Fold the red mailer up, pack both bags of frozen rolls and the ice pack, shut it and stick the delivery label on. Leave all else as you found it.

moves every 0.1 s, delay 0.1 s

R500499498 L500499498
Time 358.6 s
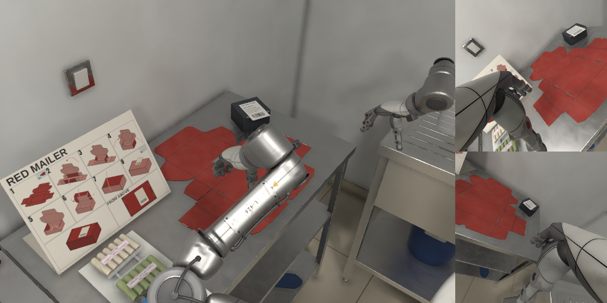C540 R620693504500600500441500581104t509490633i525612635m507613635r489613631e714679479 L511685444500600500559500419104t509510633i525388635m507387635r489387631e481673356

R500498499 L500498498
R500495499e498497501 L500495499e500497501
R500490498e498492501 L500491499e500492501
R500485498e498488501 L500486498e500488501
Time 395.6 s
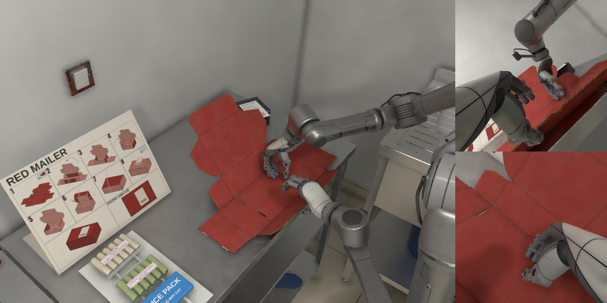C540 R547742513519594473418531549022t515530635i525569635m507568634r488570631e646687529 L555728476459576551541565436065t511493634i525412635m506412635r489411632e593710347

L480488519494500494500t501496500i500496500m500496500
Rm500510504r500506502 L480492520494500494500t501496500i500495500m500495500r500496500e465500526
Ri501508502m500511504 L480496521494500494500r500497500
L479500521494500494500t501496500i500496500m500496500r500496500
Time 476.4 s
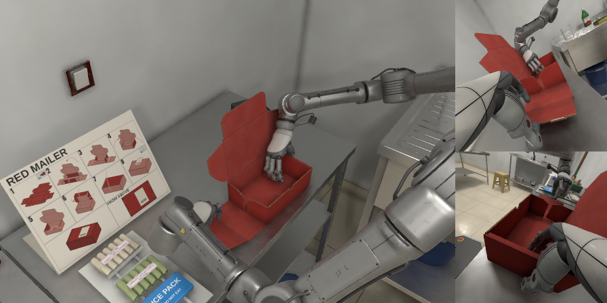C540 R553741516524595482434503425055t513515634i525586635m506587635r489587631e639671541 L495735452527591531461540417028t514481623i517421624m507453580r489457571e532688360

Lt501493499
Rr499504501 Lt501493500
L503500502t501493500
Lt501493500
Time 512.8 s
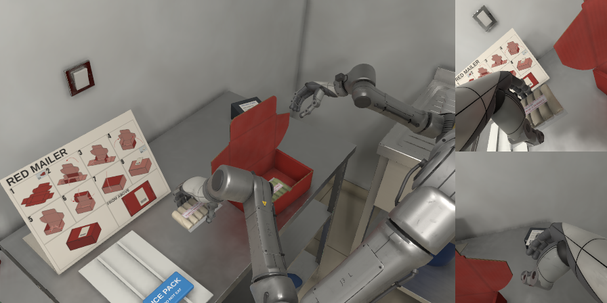C540 R564700551439573469455500589034t515526634i524576635m506576635r488576631e684699517 L483713449492599507575511434074t511493634i525403636m507403635r489403631e534686346

L547497527500502499500t497485499
L543499532499502499500t497485499
L541499535498502498500t497485499
L539499537498501497500t497485499
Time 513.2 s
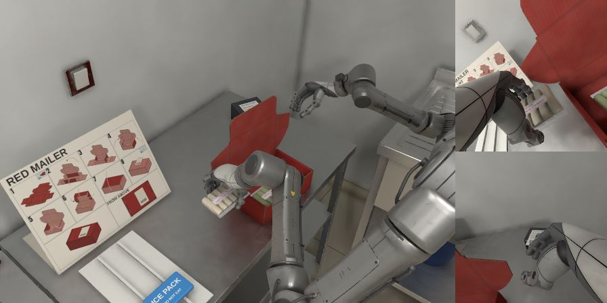C540 R564700551439573469455500589034t515526634i524576635m506576635r488576631e684699517 L503712460492599507573511433074t511493634i525403636m507403635r489403631e538692356

L539500537498501497500t497485499
L539499537498501498500t497485499r500503500e506506544
L538499537498501498500t497485499m500504500
L538500537498501498500t497485499
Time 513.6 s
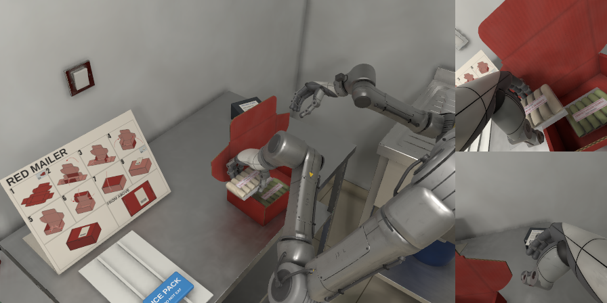C540 R564700551439573469455500589034t515526634i524576635m506576635r488576631e684699517 L522712478496600504572506431074t511493634i525403636m507403635r489403631e541697375

L538500536498501498500t497485499
L539499536498501497500t497485500
L530499528t497485500e510498533
L515499513t497485499
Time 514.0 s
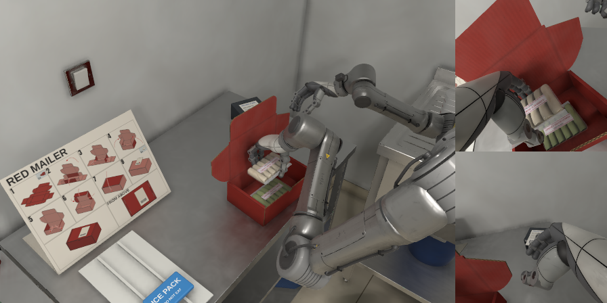C540 R564700551439573469455500589034t515526634i524576635m506576635r488576631e684699516 L538713494500600500572500430074t511493634i525403636m507403635r489403631e548698394

Lt497485499
Lt497485499
Lt496485499
Lt496485499
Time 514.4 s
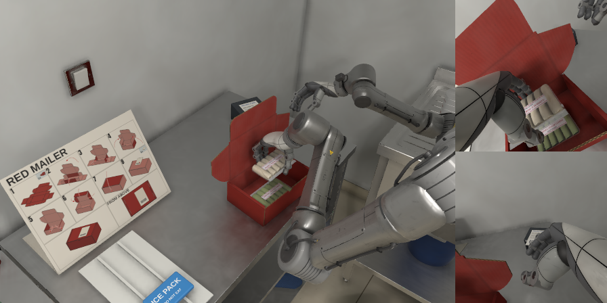C540 R564700551439573469455500589034t515526634i524576635m506576635r488576631e684699516 L540713496500600500572500430074t511493634i525403636m507403635r489403631e549698398

Lt496485499
L500498497t496485499
Lt496485499
Lt496485499
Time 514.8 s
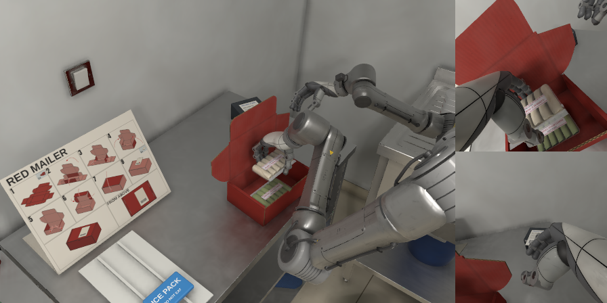C540 R564700551439573469455500589034t515526634i524576635m506576635r488576631e684699516 L540713496500600500572500430074t511493634i525403636m507403635r489403631e549698397

Lt496485499
Lt496485499
L500501499t496485499
L500512499t496485499
L500525498t496485499
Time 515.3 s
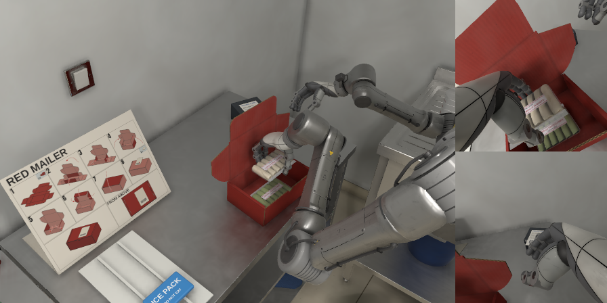C540 R564700551439573469455500589034t515526634i524576635m506576635r488576631e684699516 L540713496500600500572500430074t511493634i525403636m507403635r489403631e549698397

L500531497t496485499
L500531498500500500500t496485499
L500531498t496485499
L500530499t496485499e503504493
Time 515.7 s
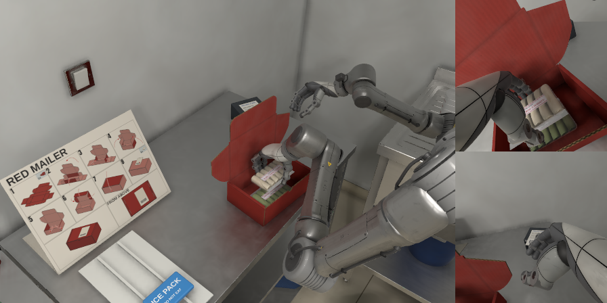C540 R564700551439573469455500589034t515526634i524576635m506576635r488576631e684699516 L540726496500600500572500430074t511493634i525403636m507403635r489403631e552700393

L500524499t495485499i500507501
L500515498t496489500i500505501m500503500
L501507498t499496500i500502500m500501500r500501500
Lt500501500i500500499m500499500r500499500
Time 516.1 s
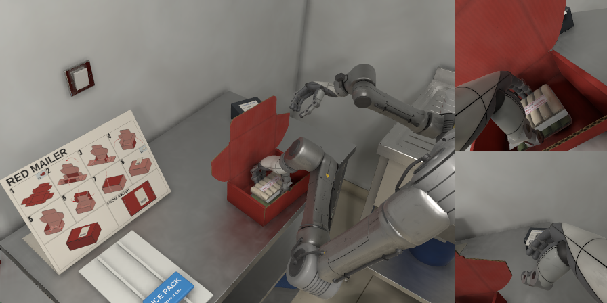C540 R564700551439573469455500589034t515526634i524576635m506576635r488576631e684699517 L540736496500600500571500430074t511493634i525403636m507403635r489403631e553702391

Li500499500
Li500499500m500499500r500499500
Lt500499500i500499500m500499500r500499500
Lt500502500i500497500m500497500r500497500
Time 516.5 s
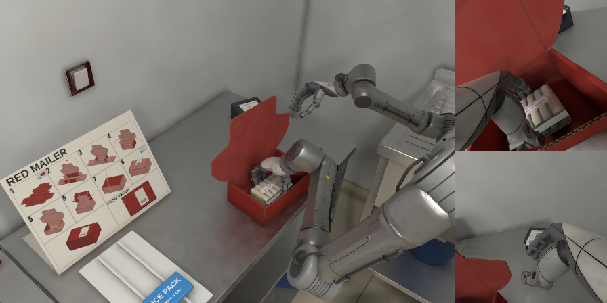C540 R564700551439573469455500589034t515526634i524576635m506576635r488576631e684699517 L540737496500600500571500430079t511496634i525401636m507401635r489401631e554702390

Lt499503500i500496500m500496500r500496500
hold
Lt500502500i499500500m500499500
Lm500501500
Li500501500
hold
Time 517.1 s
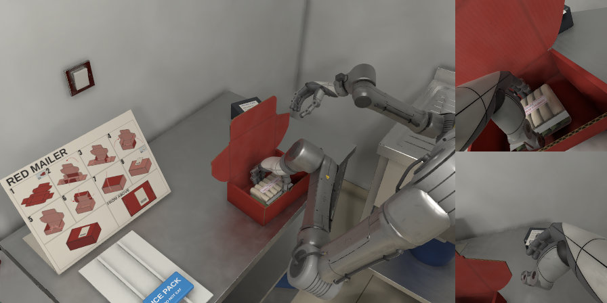C540 R564700551439573469455500589034t515526634i524576635m506576635r488576631e684699517 L540737496500600500571500430086t510500634i525398636m507398636r489397631e554702390

hold
L500477499
L499456497
L493452490501500501500e484491503
L484459481502500502500
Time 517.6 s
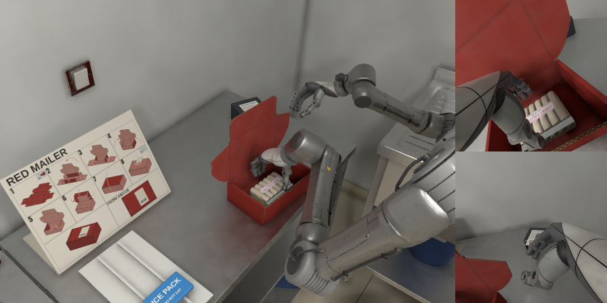C540 R564700551439573469455500589034t515526634i524576635m506576635r488576631e684699517 L540725495500600501571501430086t510500634i525398636m507398636r489397631e552701392

L474473471503500503500
L467486463503500503500
L465492460503500504500
L466493460504499504500e487492454
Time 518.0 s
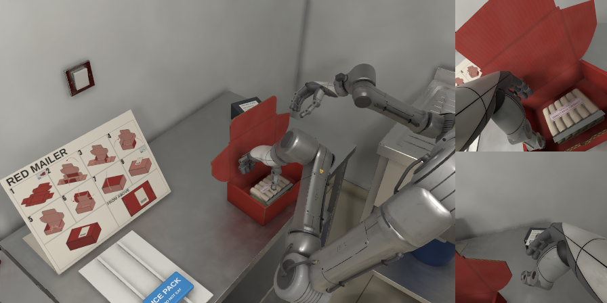C540 R564700551439573469455500589034t515526634i524576635m506576635r488576631e684699517 L528716483495600505571507430086t510500634i525398636m507398636r489397631e545699382

L466494460504499504500
L465494460504500504500
L465494460504500504500
L465494460503499504500
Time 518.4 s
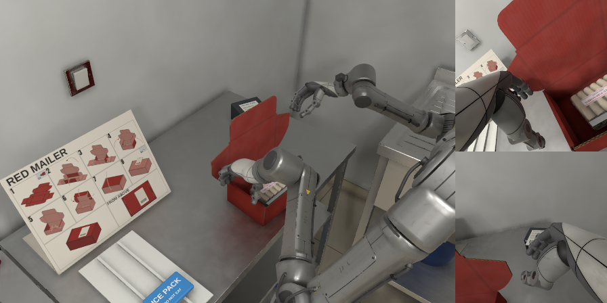C540 R564700551439573469455500589034t515526634i524576635m506576635r488576631e684699517 L512713466489599511571515431086t510500634i525398636m507398636r489397631e541695361

L467495459e494483457
L468496459r500501500e493479458
L470497457499499499500e493476461
L471498456498499497500
